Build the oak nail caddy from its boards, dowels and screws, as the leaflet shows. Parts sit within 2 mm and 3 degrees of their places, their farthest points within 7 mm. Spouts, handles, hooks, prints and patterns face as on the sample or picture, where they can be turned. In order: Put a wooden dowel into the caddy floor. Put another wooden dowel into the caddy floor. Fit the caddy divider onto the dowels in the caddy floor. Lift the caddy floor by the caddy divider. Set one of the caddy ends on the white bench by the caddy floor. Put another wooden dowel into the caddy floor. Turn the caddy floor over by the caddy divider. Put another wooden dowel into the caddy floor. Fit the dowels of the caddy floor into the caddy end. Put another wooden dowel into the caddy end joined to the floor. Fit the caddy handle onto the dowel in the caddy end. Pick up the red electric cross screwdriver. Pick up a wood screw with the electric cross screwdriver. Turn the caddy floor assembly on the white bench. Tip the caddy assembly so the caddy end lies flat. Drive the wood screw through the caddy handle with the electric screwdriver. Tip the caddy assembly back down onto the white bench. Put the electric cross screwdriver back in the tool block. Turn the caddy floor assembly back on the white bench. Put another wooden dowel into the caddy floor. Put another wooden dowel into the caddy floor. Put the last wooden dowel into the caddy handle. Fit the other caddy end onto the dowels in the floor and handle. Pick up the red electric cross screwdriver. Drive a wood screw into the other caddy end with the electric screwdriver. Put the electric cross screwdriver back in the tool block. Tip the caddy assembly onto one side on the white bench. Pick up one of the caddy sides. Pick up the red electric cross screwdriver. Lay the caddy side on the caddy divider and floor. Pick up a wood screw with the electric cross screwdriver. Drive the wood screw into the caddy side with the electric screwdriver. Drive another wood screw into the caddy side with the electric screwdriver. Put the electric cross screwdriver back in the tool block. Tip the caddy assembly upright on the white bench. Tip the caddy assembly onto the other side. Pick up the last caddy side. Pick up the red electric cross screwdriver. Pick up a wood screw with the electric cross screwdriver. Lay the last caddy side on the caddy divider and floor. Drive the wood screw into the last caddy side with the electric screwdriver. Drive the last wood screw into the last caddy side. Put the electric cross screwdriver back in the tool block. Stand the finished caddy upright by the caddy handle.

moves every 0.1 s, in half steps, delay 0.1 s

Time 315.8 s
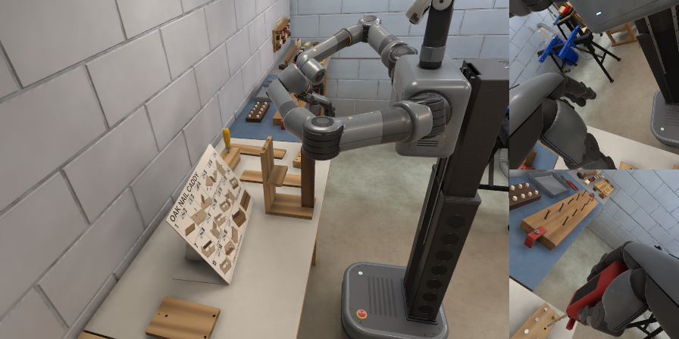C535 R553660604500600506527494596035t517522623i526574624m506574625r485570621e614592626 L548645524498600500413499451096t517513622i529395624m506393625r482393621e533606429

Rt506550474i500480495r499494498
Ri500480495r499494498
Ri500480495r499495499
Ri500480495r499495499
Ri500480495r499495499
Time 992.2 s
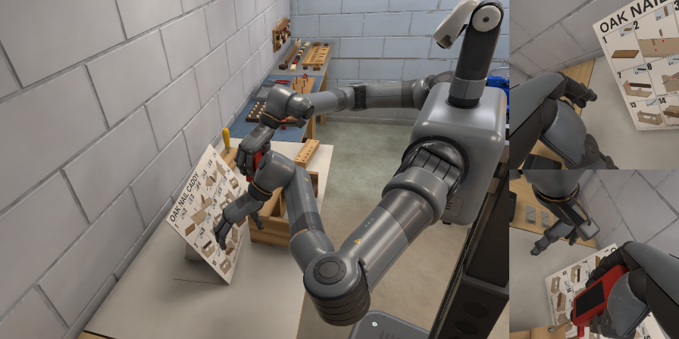C535 R490643455491599495421490440032t499519621i525564624m506572624r486568622e580623527 L477667415499600501595501532096t516510623i529398625m506396624r482396621e524621334

hold
hold
hold
hold
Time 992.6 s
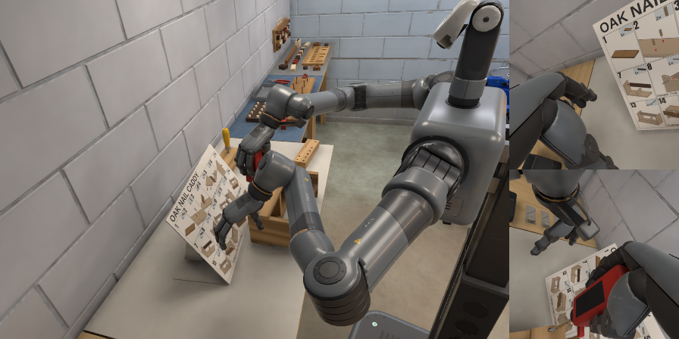C535 R490643455491599495421490440032t499519621i525564624m506572624r486568622e580623527 L477667415499600501595501532096t516510623i529398625m506396624r482396621e524621334

hold
hold
hold
hold
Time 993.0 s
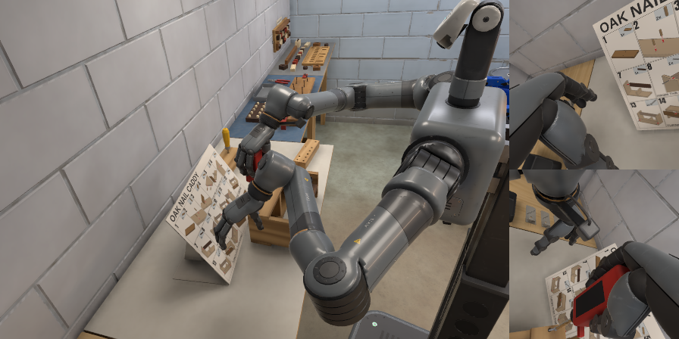C535 R490643455491599495421490440032t499519621i525564624m506572624r486568622e580623527 L477667415499600501595501532096t516510623i529398625m506396624r482396621e524621334

Rt520552479r501492498
hold
hold
hold
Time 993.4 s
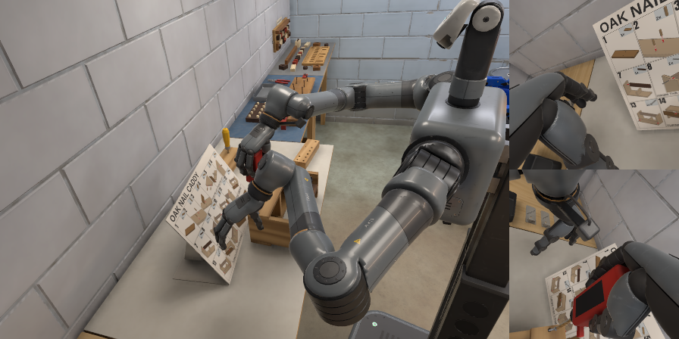C535 R490643455491599495421490440033t500518621i525564624m506572624r486568622e580623527 L477667415499600501595501532096t516510623i529398625m506396624r482396621e524621334

hold
hold
hold
hold
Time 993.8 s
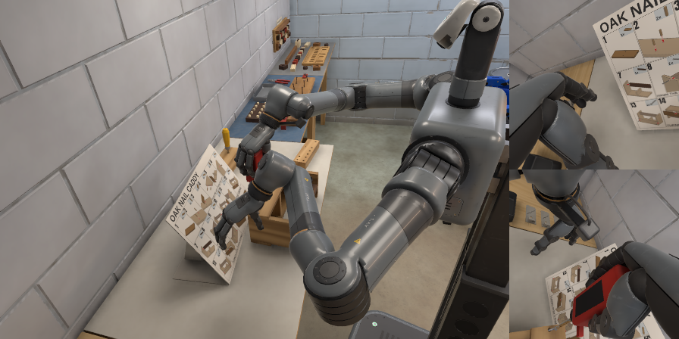C535 R490643455491599495421490440033t501518621i525564624m506572624r486568622e580623527 L477667415499600501595501532096t516510623i529398625m506396624r482396621e524621334

hold
hold
hold
hold
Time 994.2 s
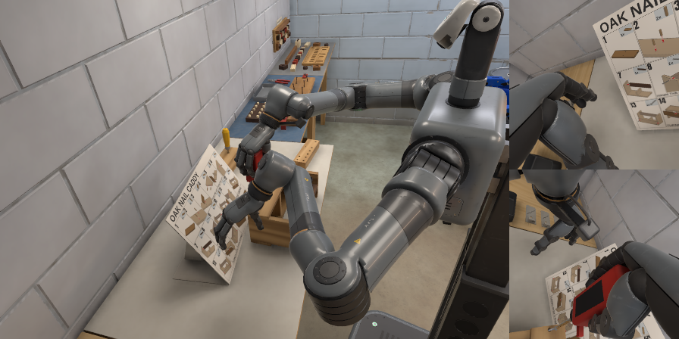C535 R490643455491599495421490440033t501518621i525564624m506572624r486568622e580623527 L477667415499600501595501532096t516510623i529398625m506396624r482396621e524621334

hold
hold
hold
hold
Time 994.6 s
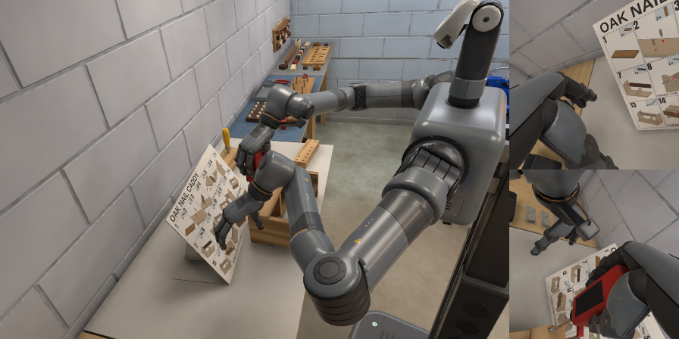C535 R490643455491599495421490440033t501518621i525564624m506572624r486568622e580623527 L477667415499600501595501532096t516510623i529398625m506396624r482396621e524621334

hold
hold
hold
hold
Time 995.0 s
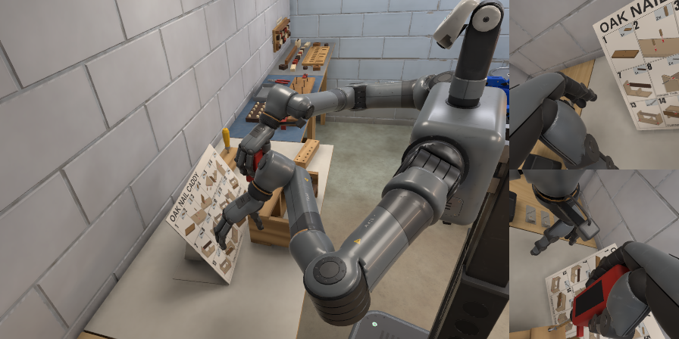C535 R490643455491599495421490440033t501518621i525564624m506572624r486568622e580623527 L477667415499600501595501532096t516510623i529398625m506396624r482396621e524621334

Rt517552478
hold
hold
hold
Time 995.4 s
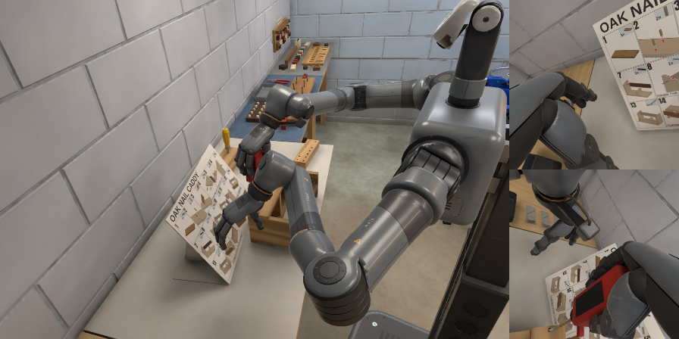C535 R490643455491599495421490440032t500519621i525564624m506572624r486568622e580623527 L477667415499600501595501532096t516510623i529398625m506396624r482396621e524621334

hold
hold
hold
R502508499
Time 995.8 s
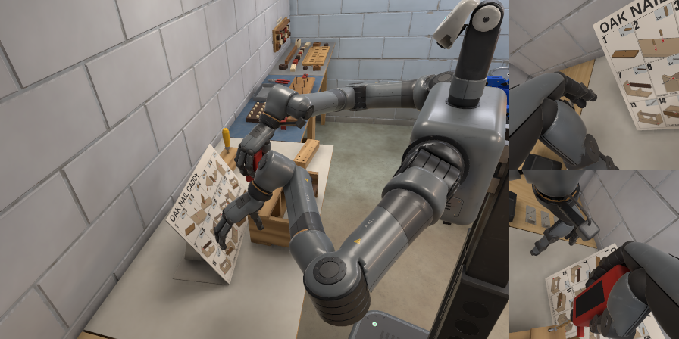C535 R490643455491599495421490440032t499519621i525564624m506572624r486568622e580623527 L477667415499600501595501532096t516510623i529398625m506396624r482396621e524621334

hold
R502510496
R504512495
hold
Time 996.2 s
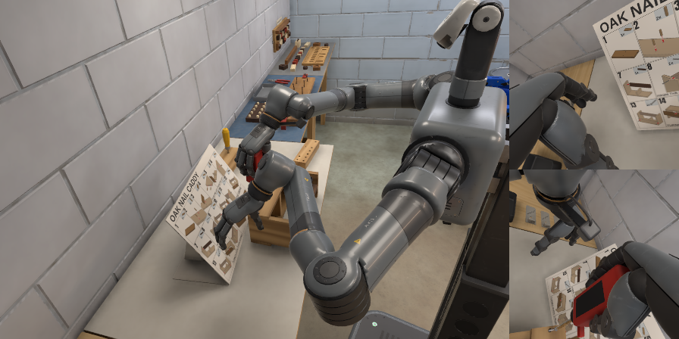C535 R490643454491599495421490440032t499519621i525563624m506572624r486568622e580624526 L477666415499600501595501532096t516510623i529398625m506396624r482396621e524621334

hold
hold
R501514502
hold
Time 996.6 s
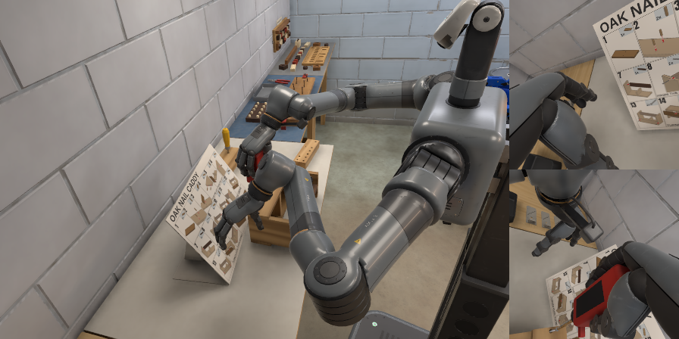C535 R491643454490599496421489440032t499519621i525563624m506572624r486568622e580624526 L477666415499600501595501532096t516510623i529398625m506396624r482396621e524621334

hold
hold
R498512501
R498508501
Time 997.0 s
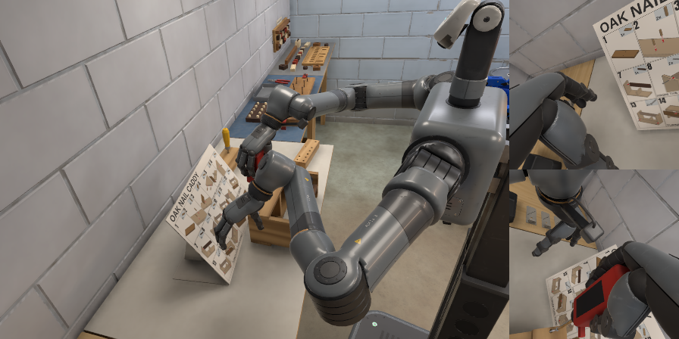C535 R491643454490599496421489440032t499519621i525563624m506572624r486568622e580624526 L477666415499600501595501532096t516510623i529398625m506396624r482396621e524621334

R498504501t520552479i498474487
R499500503
R501498502
hold
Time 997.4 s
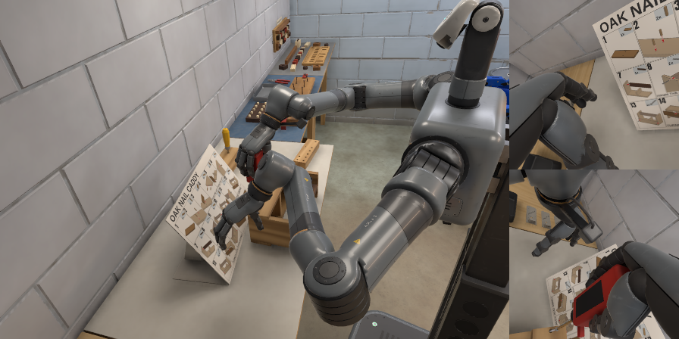C535 R490643454491599496421490440033t500518621i525564624m506572624r486568621e580623526 L477667415499600501595501532096t516510623i529398625m506396624r482396621e524622334

hold
R502498499
hold
R501496497
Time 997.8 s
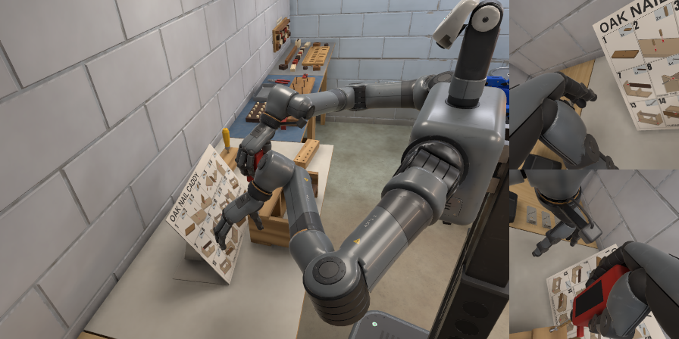C535 R491643454491600495421490440033t501518621i525564624m506572624r486568621e580623526 L477667415499600501595501532096t516510623i529398625m506396624r482396621e524621334

R499496498
R498498501
R498498501
R500500500
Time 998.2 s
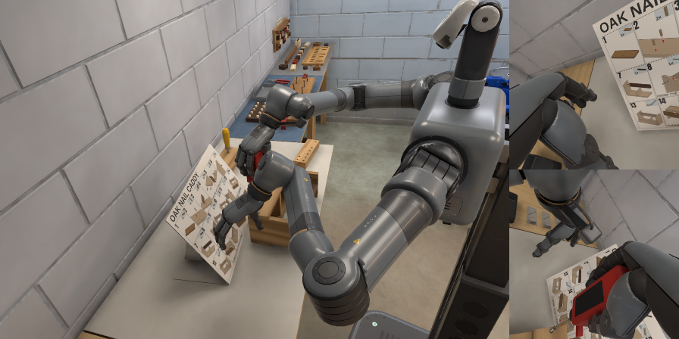C535 R490643454492600495421490440033t501518621i525564624m506572624r486567622e580623526 L477667415499600501595501532096t516510623i529398625m506396624r482396621e524621334

hold
R503500501
R504502500
hold
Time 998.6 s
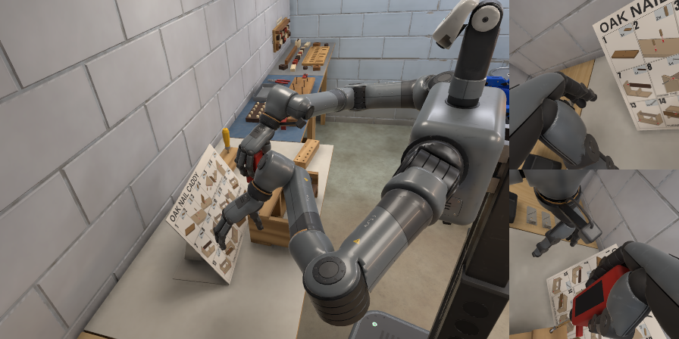C535 R490643454491599495421490440033t501518621i525564624m506572624r486567622e580624526 L477667415499600501595501532096t516510623i529398625m506396624r482396621e524621334

R504502500
R504502500
R504504500t517553478r501493499
R503506498
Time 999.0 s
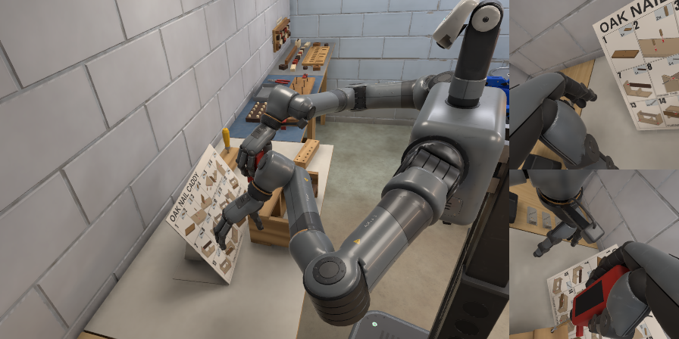C535 R491643454491599495421490440033t501518621i525564624m506572624r486567622e581624527 L477667415499600501595501532096t516510623i529398625m506396624r482396621e524621334

R502508499
R503510501
hold
hold
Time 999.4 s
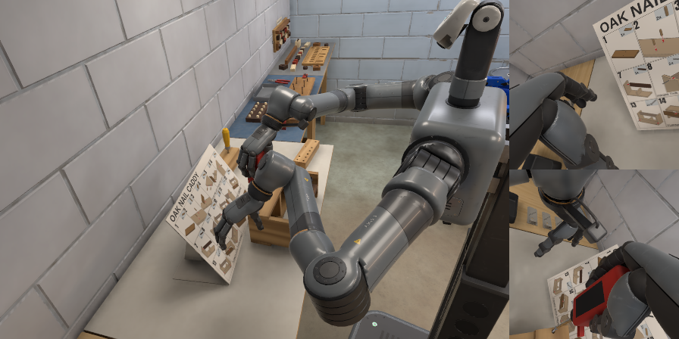C535 R491644453491599495421489440032t499519621i525563623m506572624r486568622e581625527 L477667415499600501595501532096t516510623i529398625m506396624r482396621e524621334

R501508502
hold
R502508499t519552479r501491498
hold
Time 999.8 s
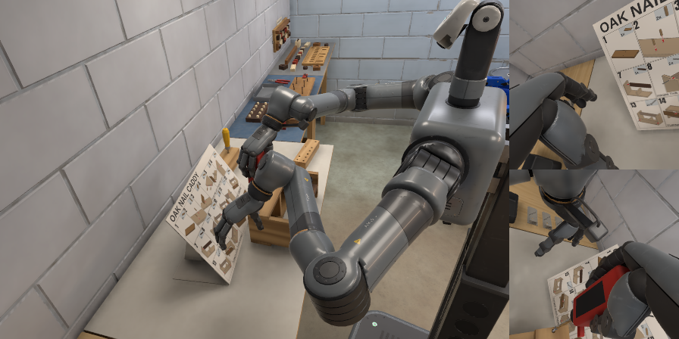C535 R492644454490599495421489440032t499519621i525563623m506572624r486568622e581625527 L477667415499600501595501532096t516510623i529398625m506396624r482396621e524621334

hold
R501508502
hold
hold
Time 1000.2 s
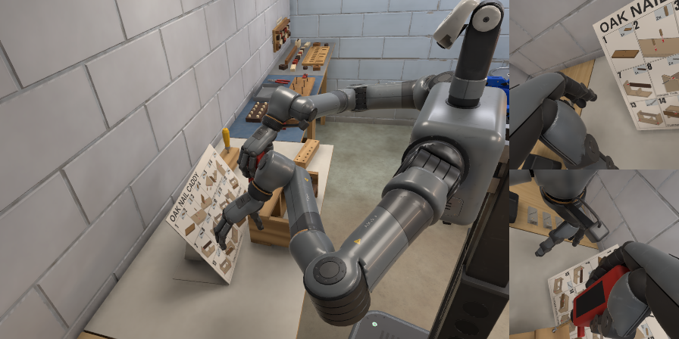C535 R492644453490599495421489440032t499519621i525563623m506572624r486568622e581625527 L477667415499600501595501532096t516510623i529398625m506396624r482396621e524621334

R502510499
hold
hold
hold
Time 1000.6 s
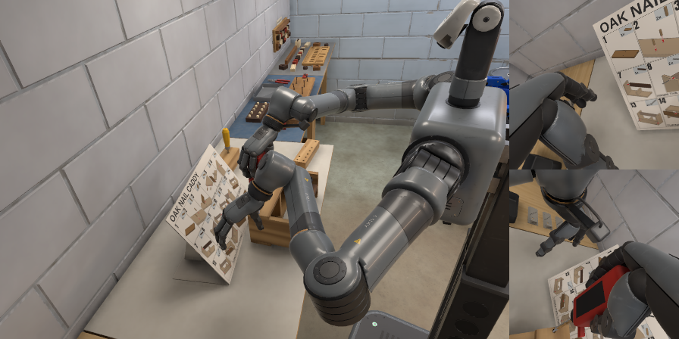C535 R492644453490599495421489440032t499519620i525563623m506572624r486568622e581625527 L477666415499600501595501532096t516510623i529398625m506396624r482396621e524621334

hold
R499506503
R497502502t521552479
R497498502
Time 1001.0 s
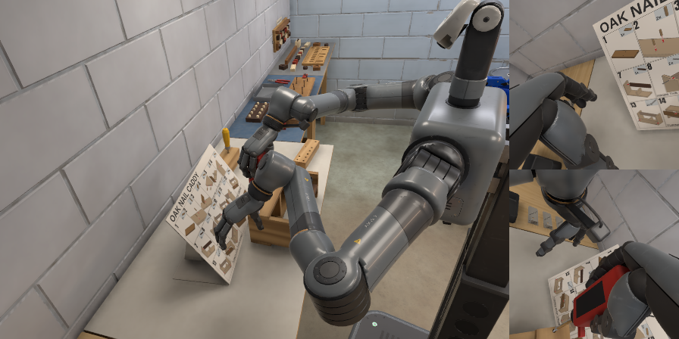C535 R492644453490599495421490440032t498519620i525563623m506572624r486568622e581625527 L477667415499600501595501532096t516510623i529398625m506396624r482396621e524621334

R498496501
hold
hold
hold
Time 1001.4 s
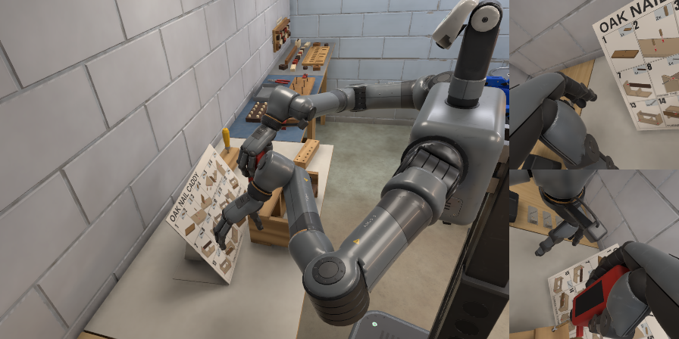C535 R491644454491600495421490440033t501518621i525564623m506572624r486567622e581624527 L477667415499600501595501532096t516510623i529398625m506396624r482396621e524621334

R502498499
R502500499
R500504500
R500508500
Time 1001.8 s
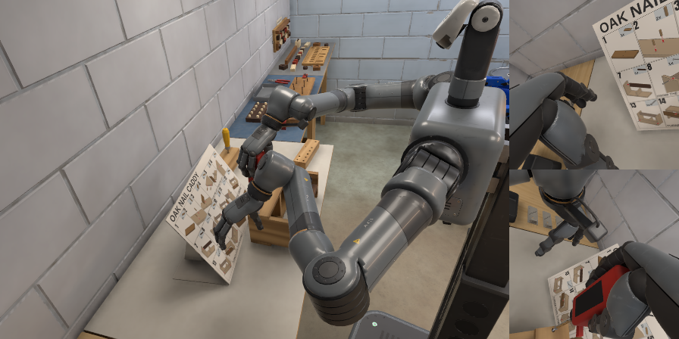C535 R491644454491599495421490440033t501518621i525564623m506572624r486567622e581624527 L477667415499600501595501532096t516510623i529398625m506396624r482396621e524621334

R500510500 L500500500
hold
R498512501
hold
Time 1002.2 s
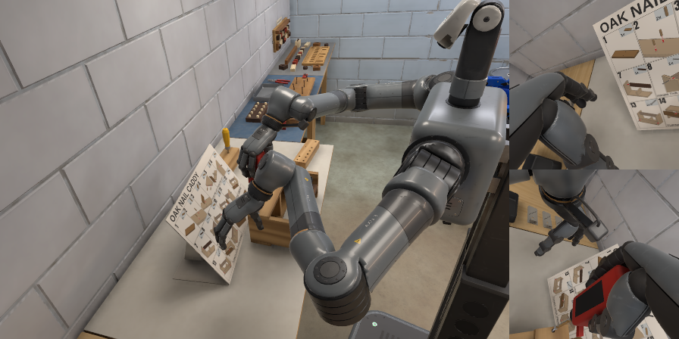C535 R491644454491599495421490440033t501518621i525564623m506572624r486567622e581625527 L477666415499600501595501532096t516510623i529398625m506396624r482396621e524621334

hold
R499512503
hold
hold
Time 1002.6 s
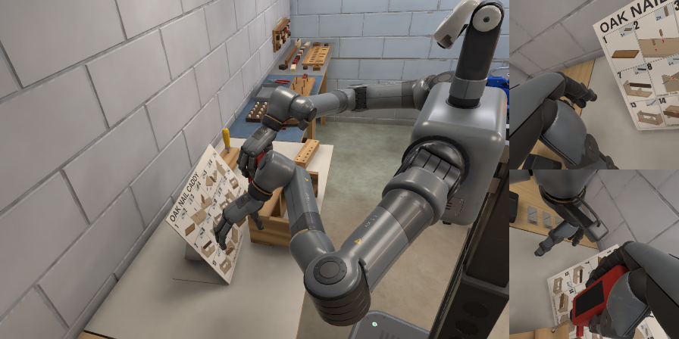C535 R491644454490599495421489440033t500518621i525564623m506572624r486567622e581625527 L477666415499600501595501532096t516510623i529398625m506396624r482396621e524621334

R498512504
Rt518552478
hold
R499514503
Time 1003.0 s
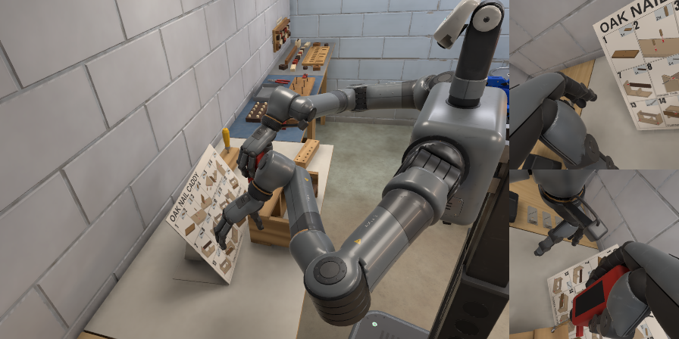C535 R491644454490599495421489439033t500518621i525563623m506572624r486567622e581625527 L477666415499600501595501532096t516510623i529398625m506396624r482396621e524621334

hold
hold
hold
R498512504
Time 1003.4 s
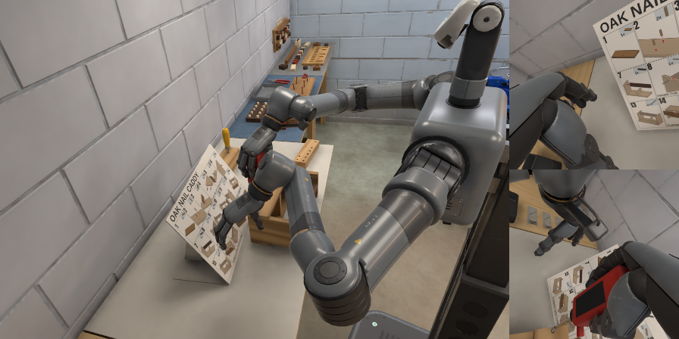C535 R491644454490599495421489439032t499518621i525563623m506572624r486568622e581625527 L477666415499600501595501532096t516510623i529398625m506396624r482396621e524621334

R499508503
R499504503
R501502502
R501500502
